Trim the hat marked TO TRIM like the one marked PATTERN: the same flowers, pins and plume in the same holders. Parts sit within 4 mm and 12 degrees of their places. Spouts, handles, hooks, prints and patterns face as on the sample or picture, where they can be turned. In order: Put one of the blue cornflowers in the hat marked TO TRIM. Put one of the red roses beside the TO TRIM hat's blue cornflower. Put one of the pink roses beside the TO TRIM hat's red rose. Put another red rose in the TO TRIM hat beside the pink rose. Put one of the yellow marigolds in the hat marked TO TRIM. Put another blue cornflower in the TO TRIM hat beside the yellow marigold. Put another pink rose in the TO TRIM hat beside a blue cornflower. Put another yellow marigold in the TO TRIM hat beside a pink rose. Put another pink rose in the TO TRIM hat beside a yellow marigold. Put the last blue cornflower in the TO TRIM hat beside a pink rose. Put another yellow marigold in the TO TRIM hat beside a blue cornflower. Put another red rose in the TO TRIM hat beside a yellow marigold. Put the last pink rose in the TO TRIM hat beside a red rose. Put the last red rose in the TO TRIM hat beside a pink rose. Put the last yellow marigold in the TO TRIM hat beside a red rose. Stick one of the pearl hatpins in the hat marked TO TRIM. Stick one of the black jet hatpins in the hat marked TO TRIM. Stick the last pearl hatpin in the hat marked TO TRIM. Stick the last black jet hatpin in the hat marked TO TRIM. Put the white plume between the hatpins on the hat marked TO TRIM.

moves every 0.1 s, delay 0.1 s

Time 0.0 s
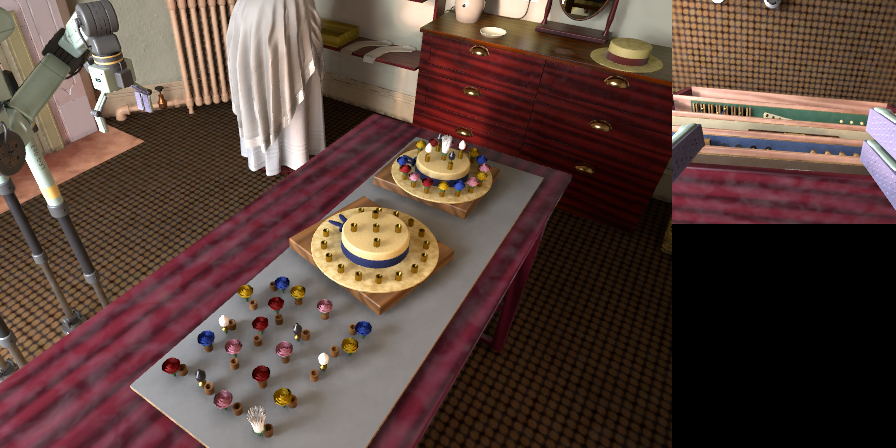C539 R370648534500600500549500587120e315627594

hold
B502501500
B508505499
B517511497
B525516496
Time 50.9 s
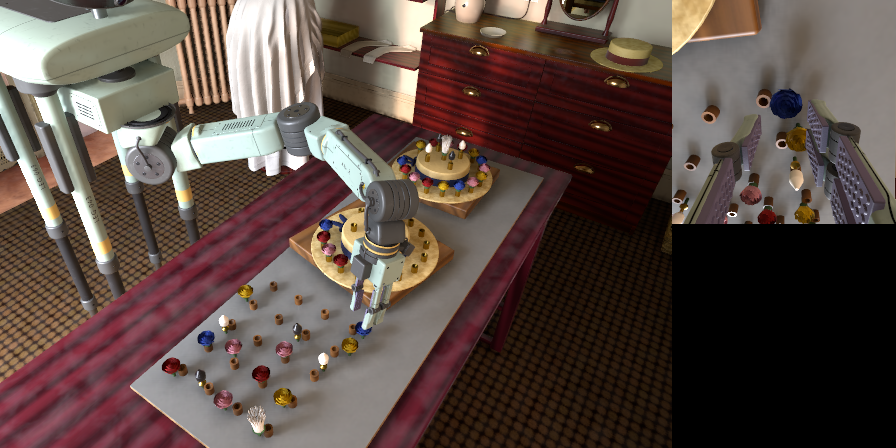C539 R514684413486599490561500421038e481634499

R500500500
hold
hold
R501506500
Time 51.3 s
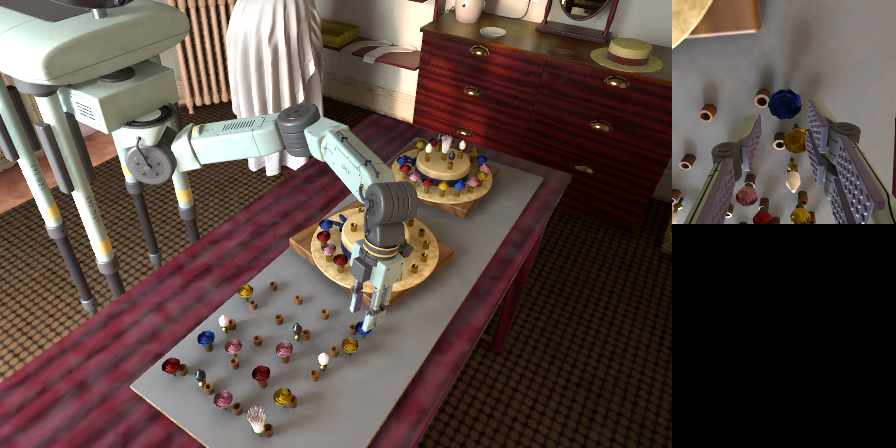C539 R514684413486599490563500422038e481634499

R501513500
R501517500
R500516500
R499513500
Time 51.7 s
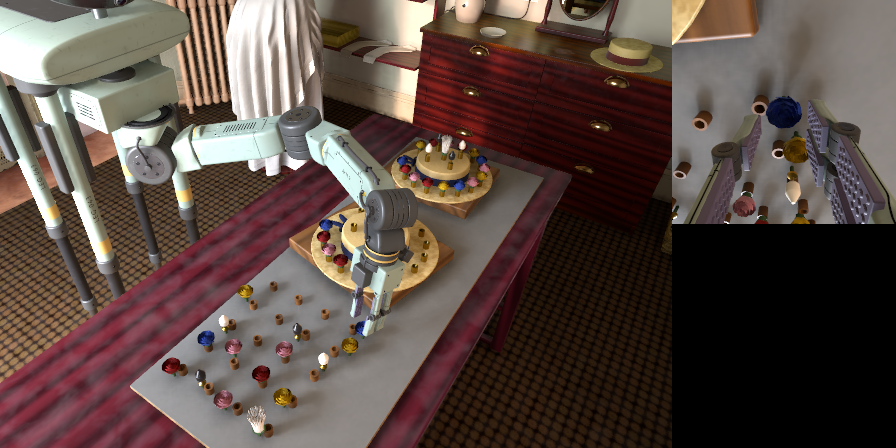C539 R515689413486599490563500422038e482636499

R500510500
R501507500
R500504500
Re499497502
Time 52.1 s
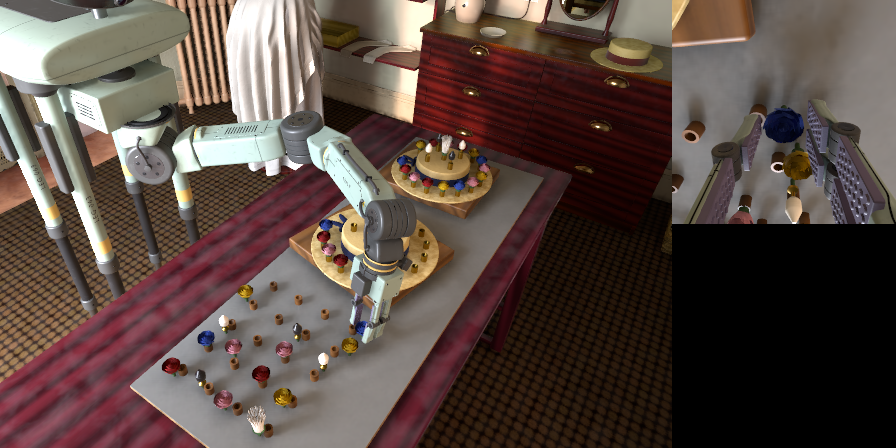C539 R514693413486599490562501422038e482639500

R500500500
hold
R500500500500500500484
R500501500
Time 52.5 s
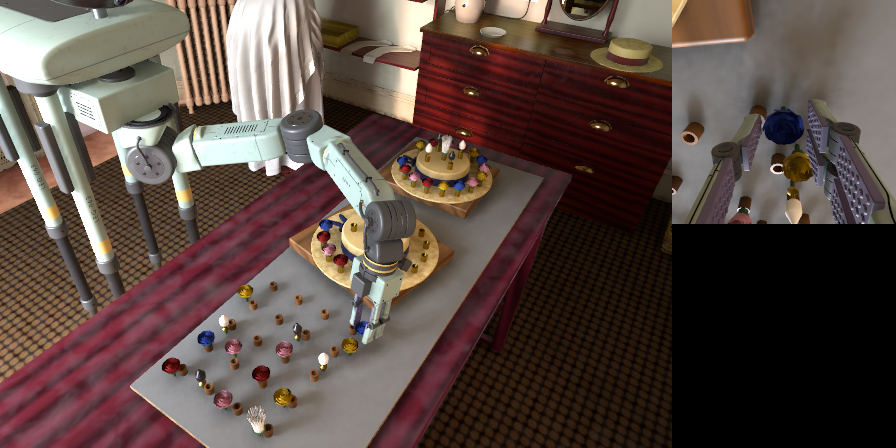C539 R514694413487599490562500422038e482638500

hold
hold
hold
hold
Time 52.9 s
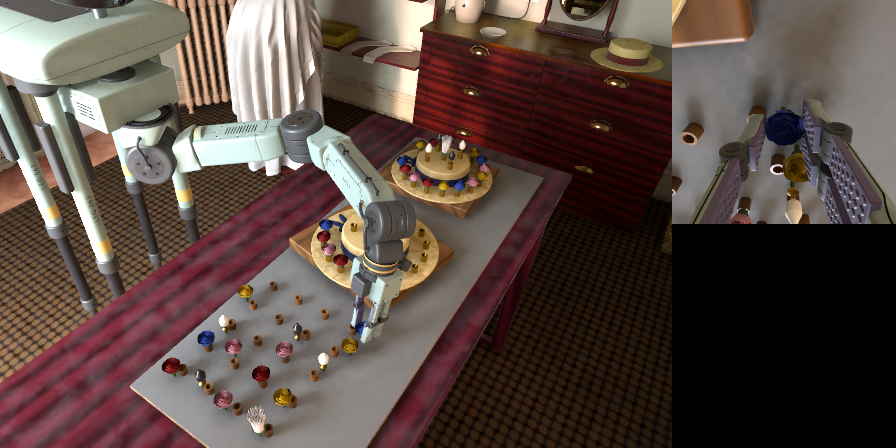C539 R514694413487599490563500422029e482638500

hold
hold
R500494500500500500493
R500487501
